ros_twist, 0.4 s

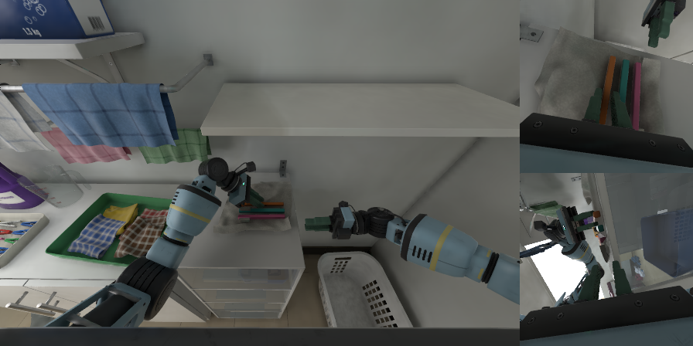R 445 -157 900, 5 99 -14, 0 -14 -99, 22. L 534 0 900, 0 -67 -75, -100 0 -1, 17. Base. Head 0 43. Camera 151 0 1398, 73 0 -68, 0 -100 0

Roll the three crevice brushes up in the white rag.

right_twist: {linear: {x: 0.000, y: 0.000, z: 0.000}, angular: {x: 0.00, y: 0.00, z: 0.00}}
right_gripper: {position: 0.022}
left_twist: {linear: {x: -0.001, y: 0.003, z: 0.015}, angular: {x: 0.02, y: 0.00, z: 0.00}}
left_gripper: {position: 0.017}
cmd_vel: {linear: {x: 0.000, y: 0.000}, angular: {z: 0.000}}
head: {pan: 0.00, tilt: 0.00}
